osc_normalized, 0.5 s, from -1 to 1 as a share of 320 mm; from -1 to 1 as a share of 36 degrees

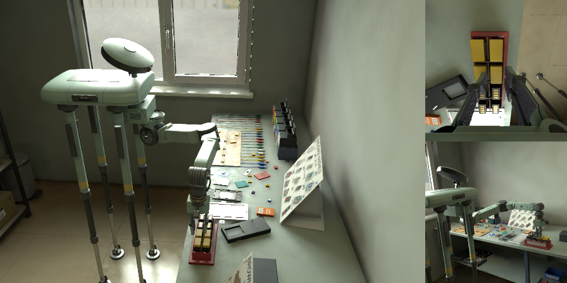R 517 -542 874, 0 0 -100, -100 2 0, 34. Base. Camera 639 -1603 1809, -6 89 -46, 100 6 0

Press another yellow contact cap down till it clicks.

[0.001, 0.000, 0.014, 0.000, 0.000, 0.000, 0.99, 0.000, 0.000, 0.000]
